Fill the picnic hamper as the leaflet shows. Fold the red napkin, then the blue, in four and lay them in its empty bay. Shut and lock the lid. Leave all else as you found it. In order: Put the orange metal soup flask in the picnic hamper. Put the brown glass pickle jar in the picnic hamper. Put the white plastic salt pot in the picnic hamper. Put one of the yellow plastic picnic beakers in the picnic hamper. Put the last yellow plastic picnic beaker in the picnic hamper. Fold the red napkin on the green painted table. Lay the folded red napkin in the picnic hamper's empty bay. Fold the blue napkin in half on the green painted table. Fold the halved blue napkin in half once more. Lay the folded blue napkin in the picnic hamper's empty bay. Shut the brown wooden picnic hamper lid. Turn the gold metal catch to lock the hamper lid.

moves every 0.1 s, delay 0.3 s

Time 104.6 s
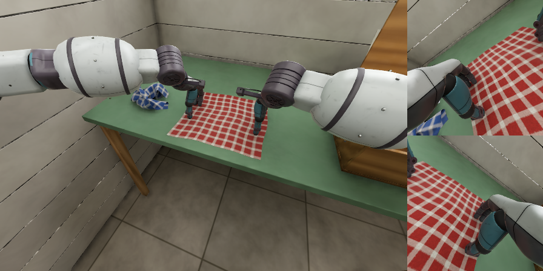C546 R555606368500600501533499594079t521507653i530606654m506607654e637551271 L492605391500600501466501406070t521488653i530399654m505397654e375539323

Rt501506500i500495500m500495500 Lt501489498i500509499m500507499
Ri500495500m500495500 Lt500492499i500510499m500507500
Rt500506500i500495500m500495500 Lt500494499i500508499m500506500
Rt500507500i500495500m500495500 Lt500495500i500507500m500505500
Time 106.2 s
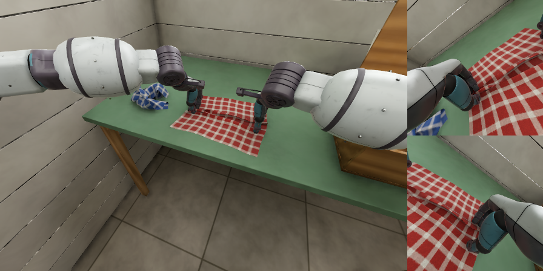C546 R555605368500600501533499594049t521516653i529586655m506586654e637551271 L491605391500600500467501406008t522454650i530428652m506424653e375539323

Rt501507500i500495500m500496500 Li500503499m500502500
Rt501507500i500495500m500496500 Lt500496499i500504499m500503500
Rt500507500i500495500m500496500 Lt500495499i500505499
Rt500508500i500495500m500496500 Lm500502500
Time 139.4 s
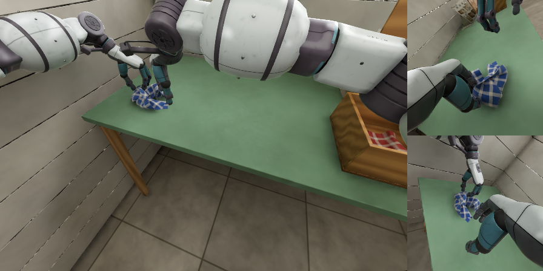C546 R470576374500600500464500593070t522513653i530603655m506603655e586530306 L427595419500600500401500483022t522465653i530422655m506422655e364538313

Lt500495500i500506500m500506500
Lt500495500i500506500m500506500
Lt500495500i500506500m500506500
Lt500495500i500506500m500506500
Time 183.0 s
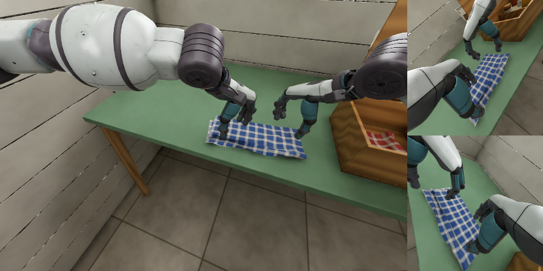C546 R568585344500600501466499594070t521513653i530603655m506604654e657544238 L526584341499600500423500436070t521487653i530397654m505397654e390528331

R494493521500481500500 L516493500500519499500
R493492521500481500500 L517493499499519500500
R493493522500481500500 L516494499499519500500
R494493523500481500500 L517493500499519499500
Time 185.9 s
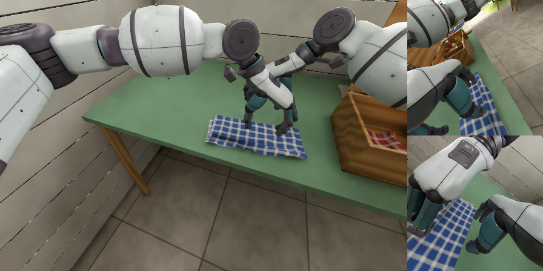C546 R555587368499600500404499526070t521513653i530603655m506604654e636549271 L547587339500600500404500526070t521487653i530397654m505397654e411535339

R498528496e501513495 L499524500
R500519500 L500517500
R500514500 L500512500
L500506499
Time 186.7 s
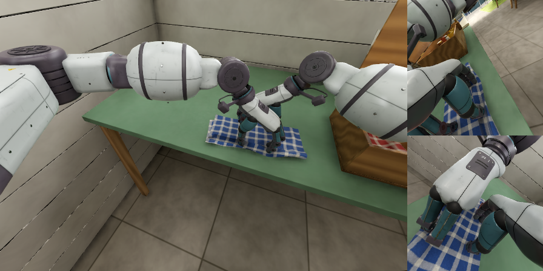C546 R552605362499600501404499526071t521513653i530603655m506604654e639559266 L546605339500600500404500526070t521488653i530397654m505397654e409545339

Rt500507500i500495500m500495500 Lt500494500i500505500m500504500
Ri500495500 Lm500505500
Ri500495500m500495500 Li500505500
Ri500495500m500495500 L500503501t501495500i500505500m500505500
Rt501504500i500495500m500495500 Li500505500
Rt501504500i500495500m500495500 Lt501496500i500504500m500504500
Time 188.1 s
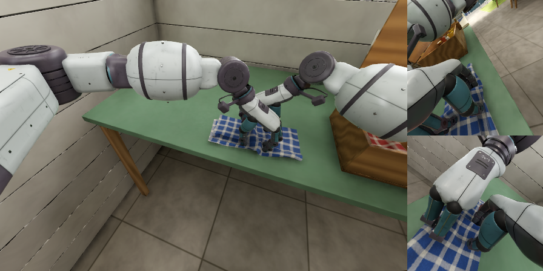C546 R552605362499600501404499526047t521521653i530588655m506588654e639559266 L546605340500600500404500526049t521479653i530410654m506409654e409545339

Rt501506500i500494500m500496500 Lt500495500i500504500m500504500
Rt500506500i500494500m500496500 Lt500494500i500504500m500504500
Rt500506500i500494500m500496500 Lt500494500i500504500m500504500
Rt500506500i500494500m500496501 L500503500500500500500t500494500i500504500m500504500
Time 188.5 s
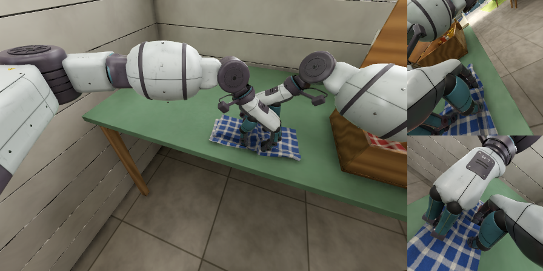C546 R552605362499600501404499526037t521525653i530582655m506583654e639559266 L546605340500600500404500526041t521476653i530415654m506414654e409545339

Rt500507500i500494500m500496501 Lt501494499i500504500m500504500
Rt500507500i500493500m500495500 Lt501494499i500504500m500504500
Rt500507500i500493500m500494500 Lt501494500i500504500m500504500
Rt500507499i500493499m500494499 Li500504500m500504500
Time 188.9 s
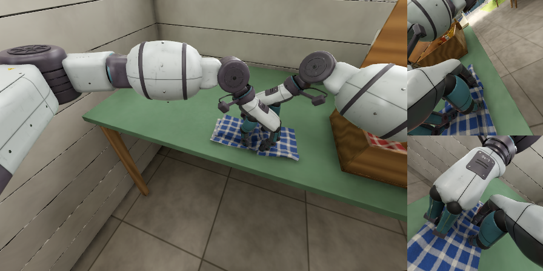C546 R552605362499600501404499526026t521530654i530575655m506578654e639559266 L546605340500600500404500526032t521472654i530419654m506419654e409544339

Rt500507499i500492499m500494499 Lt500496500i500504500m500504500
Rt501507500i500493499m500495500 Lt500495500i500505500m500504500
Rm500496500 Lt500495500i500505500m500504500
Rt500506500m500495500 Lt500495500i500505500m500504500
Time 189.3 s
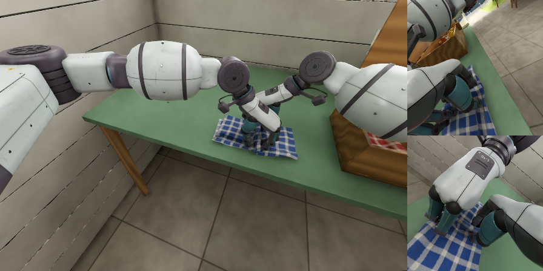C546 R552605362499600501404499526012t521537654i530568655m506571655e639559266 L546605339500600500404500526021t521465653i530424655m506424654e409545339

Rt500508500m500495500 Lt500495500i500505500m500504500
Rt500503499m500495500 Lt500495500i500505500m500504500
Rt501508498i500495499m500498499 Lt500494500i500506500m500504500
Rt501515496i499492497m500496498 Lt500494500i500506500m500505501
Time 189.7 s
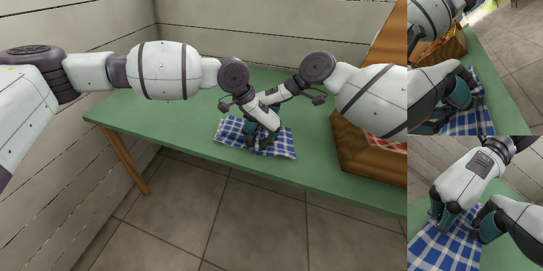C546 R552605362499600501404499526002t521542654i530563655m506566655e639559266 L546605339500600500404500526011t521461653i530429655m506429654e409545339

Rt502520494i499489496m501495497 Lt500494500i500507499m500505500
Rt502521494i499489496 Lt500493499i500503499m500506499
Li500507498m500503499
Rt502520494 Lt501487496i499511496m500504498
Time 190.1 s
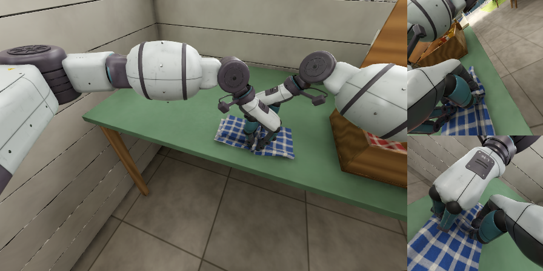C546 R552605362499600501404499526000t521542654i530562655m506563655e639559266 L546605339500600500404500526001t521456654i530434656m506434655e409545339

Lt502481494i499514495m501506497
Lt502480494
Lt502481494i499514495
R500503501
R500501501 L500501501
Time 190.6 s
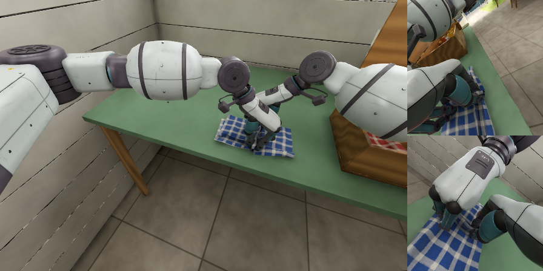C546 R552605362499600501404499526000t521543654i530562655m506563655e639559266 L546605339500600500404500527000t521455654i531435656m506436655e409544339

R500496501 L500497501
R500486501 L500486501
R500474500 L499474500
R500468499e502484502 L499468499e499484500
R500470499e501484502 L500470500e500483501
R500482500 L500481500
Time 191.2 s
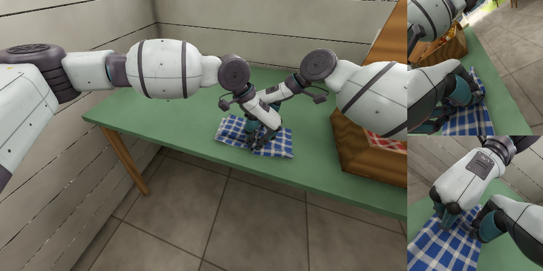C546 R552603362499600500404499526000t521543654i530562655m506563654e639558266 L546602339500600500404500526000t521456654i531436655m506437655e409543339

R501495501
L500501501
hold
hold
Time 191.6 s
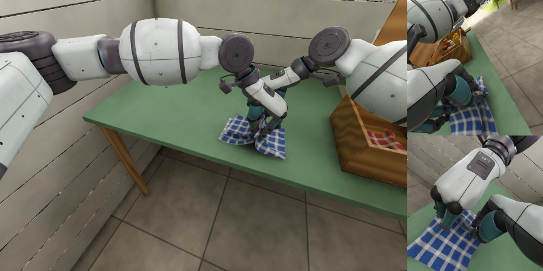C546 R552591362499600501404498526000t521543654i530562655m506563654e639553267 L546591340500600500404500526000t521456654i531436655m506437655e409538339

hold
hold
hold
R500477500 L500478500
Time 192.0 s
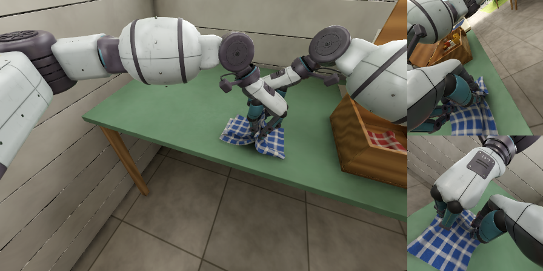C546 R552591362499600500404498526000t521543654i530562655m506563654e639553267 L546591339500600500404500526000t521456654i531436655m506437655e409538339

R500454500e500478505 L501455500e502479500
R502442500e499472506 L502443500e505472501
R505445501e498474506 L505445501e509474501
R515450506500501500500e499475504 L514449507499501500500e520476503
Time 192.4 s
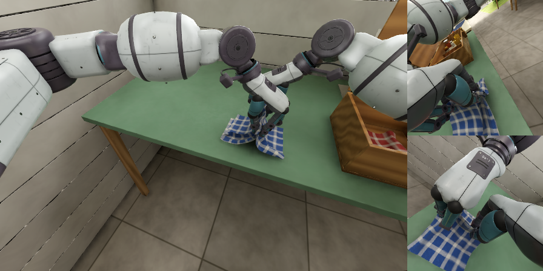C546 R552585362498600501404498526000t521543654i530562655m506563654e639552266 L546585339500600500404500526000t521456654i531436655m506437655e409537339

R525455511499503500500e500477502 L524454511499503501500e531478505
R535462514499504500500e500481500 L534462515500504501500e540482508
R541468516500504499500e501482499 L541468516500504500500e548485506
R546474514500505499500e503484496 L545473515500505500500e552487506
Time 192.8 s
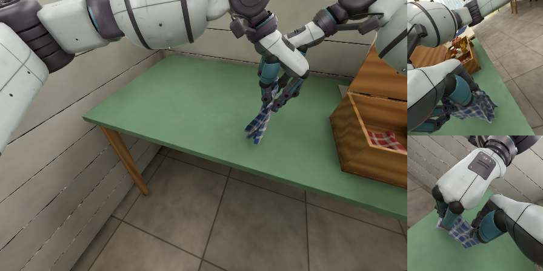C546 R557562364498600501404498527000t521543654i530562655m506563654e639540269 L550562341500600500404500528000t521456654i531436655m506437655e414526340

R549479510500505499500e505486494 L547477511501505500500e554489504
R552483504500504499500 L551483504501503500500e555490501
R553487497e510494487 L553489496501502500500e553491497
R553492490500501499500e512495483 L553495489e550491497
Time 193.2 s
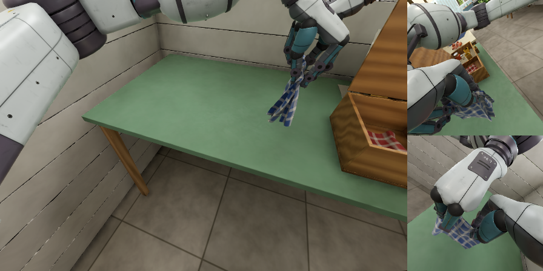C546 R575549369499600500406499534000t521543654i530562655m506563654e640533268 L567548348500600499406500534000t521456654i531436655m506437655e433519343

R553495485e514498479 L553497484e547491494
R552502481e515504478 L551502480e547496493
R552501481e515501476 L552502480e546496490
R551503481e514500476 L552504480e546496489
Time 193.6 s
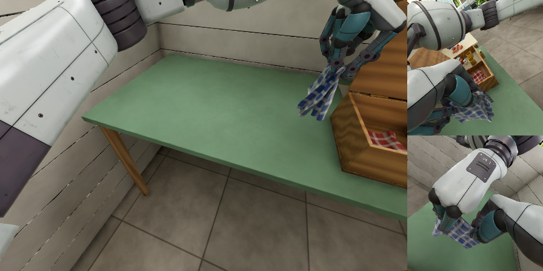C546 R597544367499600500407499537000t521543654i530562655m506563654e644530262 L589543345499600499407499537000t521456654i531436655m506437655e456514342

R550505481e512501480 L550507480e545499487
R543514483e510507482 L542516483e537506490
R535524487e509510483 L533526487e527512492
R524534492e508512484 L523535492e517518496
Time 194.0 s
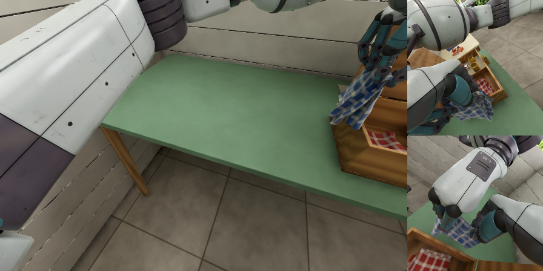C546 R619545359500600500407499537000t521543654i530562655m506563654e650531252 L611544337499600499407499537000t521456654i531436655m506437655e477512338

R516538495 L515540495e510519499
R514538495 L514539495
R516535494 L517536492
R523532491 L522533490
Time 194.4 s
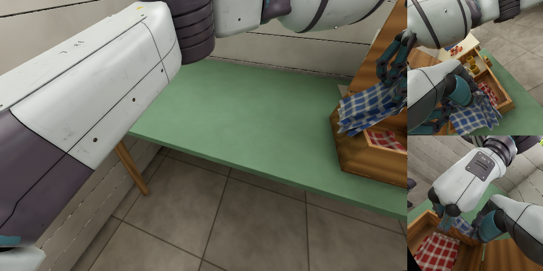C546 R633556353500600500407500537000t521543654i530562655m506563654e654535244 L624556332499600500407499537000t521456654i531436655m506437655e491517334

R529528489 L528529489e524513489
R530525488 L530526488
R530525488 L530526487
R529527489 L528528488
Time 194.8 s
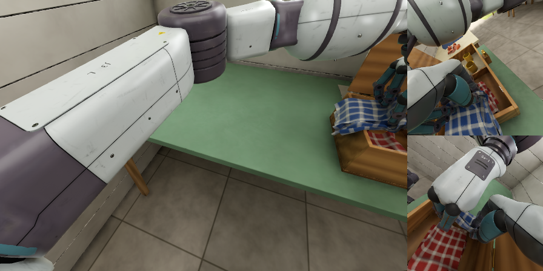C546 R642571350500600500407500537000t521543654i530562655m506563654e657542239 L633571328499600500407500537000t521456654i531436655m506437655e497525332

R527530490 L527530489
R526531490e503507492 L525531490e524515484
R524530491500500500500e502506493 L524530491e522514484
R521526492e501506495 L521527492e520514484
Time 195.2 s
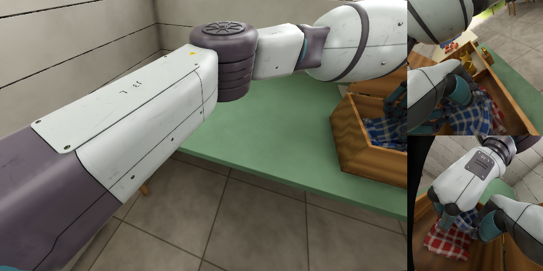C546 R654583345500600500407500537000t521543654i530562655m506563654e658546235 L645582323499600500407499537000t521456654i531436655m506437655e510532326

R517521494 L517522493
R510512496 L510512496
hold
hold
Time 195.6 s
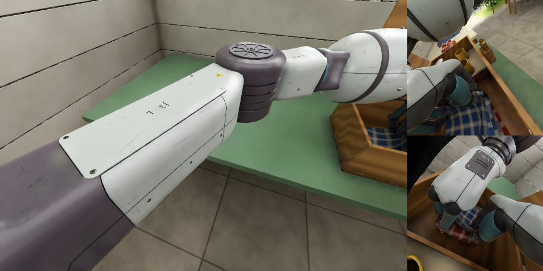C546 R664595341500600500407500537000t521543654i530562655m506563654e659549232 L655594320499600500407499537000t521456654i531436655m506437655e520538318

hold
hold
L500501500
R501501501 L500501500
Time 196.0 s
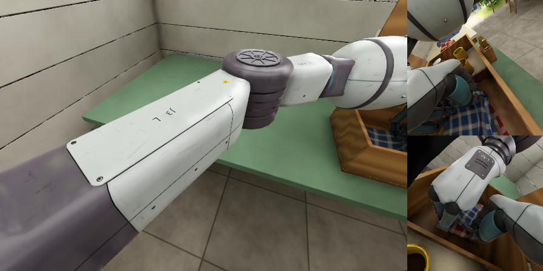C546 R665596340500600500407500537000t521543654i530562655m506563654e659550231 L657596319500600500407500537000t521456654i531436655m506437655e523540316

R501501501 L500501500
hold
hold
hold
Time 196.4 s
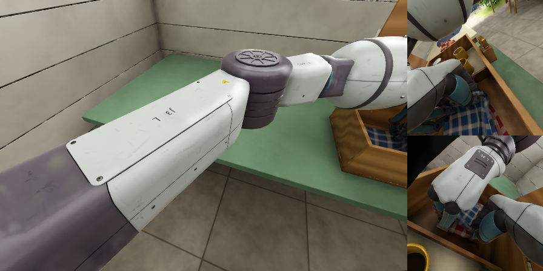C546 R666597341500600500407500537000t521543654i530562655m506563654e659550231 L657596319500600500407500537000t521456654i531436655m506437655e523540316

hold
Rt502517494i500491496m500498498 L500499500t502483495i498511496m500504498
R500499501t501507497i500504501m499506500 Lt501493497i499497500m500495499
R500498501t500496499i500513500m499514500 L500498500t501505499i499488500m500486500
R500498500t500491500i500516500m500514500 L500498500t501509499i500485499m500484500
R500498500t500489500i500515499m500512500 L500498500t501511500i500487499m500488500
R500498500t500494500i500507499 L500498500t500506500i500492499
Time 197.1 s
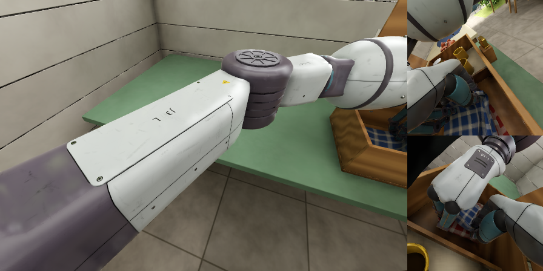C546 R666597341500600500407500537000t521545653i530564655m506565654e659550231 L657596319500600500407500537000t520456654i530435656m506436655e523540316

R500498500m500502500 L500498500
R500497500 L500497500
R500490500 L500490500
R500485500 L500484499
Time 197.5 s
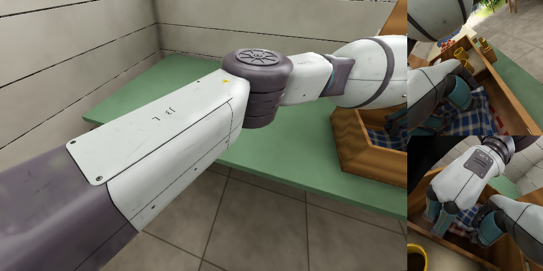C546 R666596341500600500407500537024t521536653i530581655m506580654e659549232 L657595319500600500407500537024t521464653i530420655m506420654e523539316

R502491499 L501491496
R504503498 L501504492
R504515499 L502516494
R502521500 L501522498e499509500
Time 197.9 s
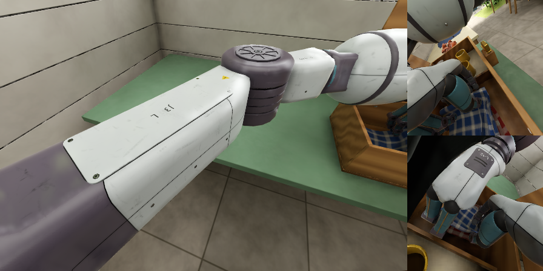C546 R666592341500600500407500537024t521535653i530580654m506580654e659548232 L657591319500600500407500537025t521465653i530419654m506419654e523537316

R500523500 L500524500e499510500
R499522500 L500521500e500510499
R500513500 L501516499
R502506500 L502511498m499494502
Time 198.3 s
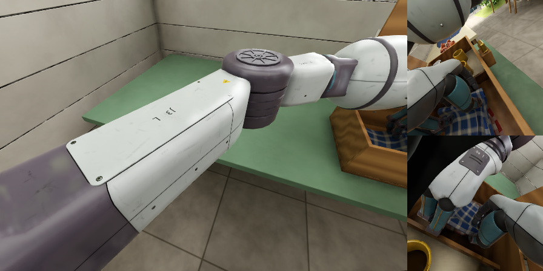C546 R667597340500600500407500537024t521535653i530580654m506580654e659550232 L657596317500600500407500537024t521465653i530419654m506421654e523540316

R503504500m500501501 Lm499492503
Lm499491503
Rm500501501 Lm499491503
Ri500500501 Lm499490502
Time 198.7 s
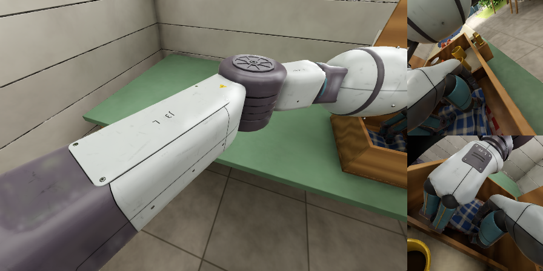C546 R667602340500600500407500537024t521535653i530580654m506580654e659552231 L657600317502600500407502536022t521465653i530419654m506425653e522542317

R502499500t500497500i500503501m500505501 L504503498t500501500i500499500m500488502
R500485501t500494500i500507501m500509501 L503489499t500503500i500498500m500485502
R498469502t500494500i500508500m500510501e501486501 L501471499i500498500m500484502
R496456502i500504499m500504499e501481503 L498454499m500486501
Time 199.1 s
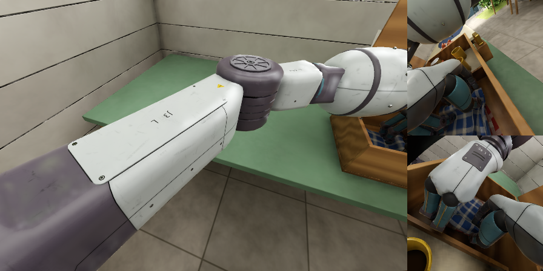C546 R667602340500600500407500537025t521535653i530581654m506580654e659552231 L657600317503600500407503536023t521465653i530419654m506424654e521543318

R494449501m500500499e500482503 L493447500
R493448502e499482505 L488446502m500505499
R496449503500501500500m500499500e499480507 L485450502500498501500m500509499
R503453502500505500500m500499500e500481503 L481462499499493500500m500509499
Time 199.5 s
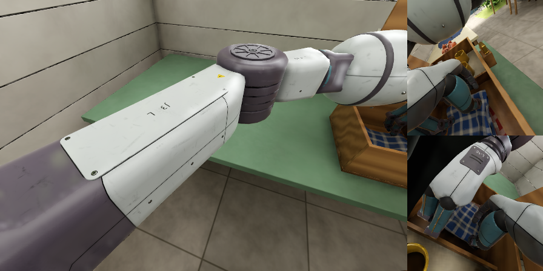C546 R666591341500600500407500537039t521529653i530588655m506589655e659547232 L656590317501600500407501537034t521467653i530417655m506408656e520536317

R509456500501509501500e501484497 L478474496499488500500
R515461498503513502500 L475484494500484500500
R520464497504516502500e504495493 L473488492500482500500e465466515
R523466496504518501500e505490483 L471493492499481501500
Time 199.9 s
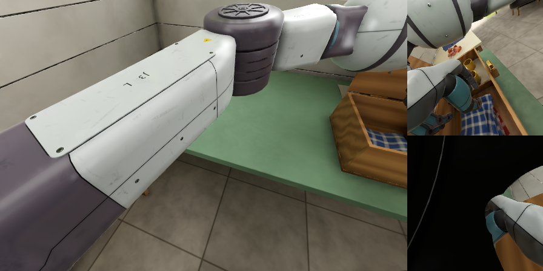C546 R664569342500600501408500539038t521529653i530588654m506588654e659539234 L650569317500600500405500533031t521468653i530417655m506415655e514523322

R524467496504519501500e506485482 L470494492499481501500e468473509
R524467496504518501500e505487483 L468496491500481500500e470483510
R524467497504518501500e504488487 L469494491500481500500
R524466497504518501500 L469494492499481500500
